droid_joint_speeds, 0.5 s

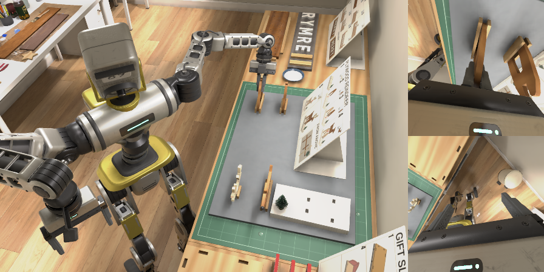R joints -17 134 38 102 -47 92 -145, 374 -277 400, 0 0 -100, 0 -100 0, 110. L joints 95 139 -104 70 -68 91 -122, -23 633 113, 26 -33 -91, 78 63 0, 10. Torso joints 472. Base. Camera 907 -258 1141, -59 37 -72, 58 81 -7

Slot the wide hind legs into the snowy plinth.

[0.00, 0.00, 0.00, 0.00, 0.00, 0.00, 0.00, 0.00, -0.21, 0.06, 0.38, 0.19, 0.09, 0.21, 0.21, 1.00, 0.002, 0.000, 0.000, 0.000]
